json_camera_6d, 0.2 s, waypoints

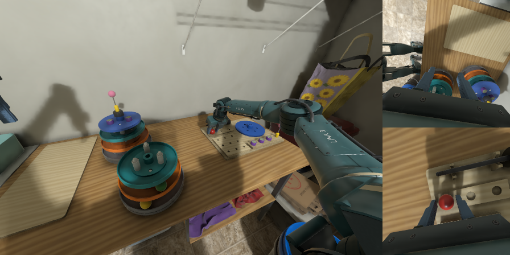R 127 21 765, -14 62 77, 93 -19 32, 46. L -394 -6 256, 1 84 54, -37 -50 78, 54. Base. Camera 463, 0 -84 -54
{"right": {"position": [0.127, 0.021, 0.765], "rotation": [-0.347, -0.760, 0.549, 0.928, -0.192, 0.321], "gripper": 0.046}, "left": {"position": [-0.394, -0.006, 0.256], "rotation": [-0.931, 0.202, -0.305, -0.366, -0.501, 0.784], "gripper": 0.054}, "base": [0.000, 0.000, 0.000]}

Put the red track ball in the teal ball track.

{"right": {"position": [0.127, 0.021, 0.765], "rotation": [-0.347, -0.760, 0.549, 0.928, -0.191, 0.321], "gripper": 0.031}, "left": {"position": [-0.394, -0.006, 0.256], "rotation": [-0.931, 0.202, -0.305, -0.366, -0.501, 0.784], "gripper": 0.054}, "base": [0.000, 0.000, 0.000]}
